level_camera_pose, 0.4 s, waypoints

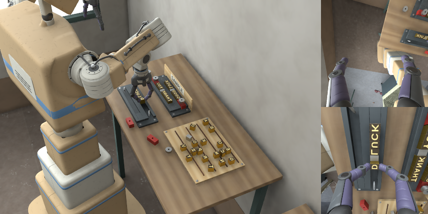R -84 1201 1356, 0 100 0, 92 0 38, 16, tips 0 -17 145, 0 16 146. L -313 963 1632, 0 100 0, 63 0 -78, 126, tips 0 75 146, 0 -74 147. Base. Camera 1239, 0 68 73, 100 0 0
R479800589500600500592500538016t500500500i500500500 L422741658500600500563500422126t500500500i500500500 B500500500

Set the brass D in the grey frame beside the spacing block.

R479801589500600500592500538001t500512495i500481492
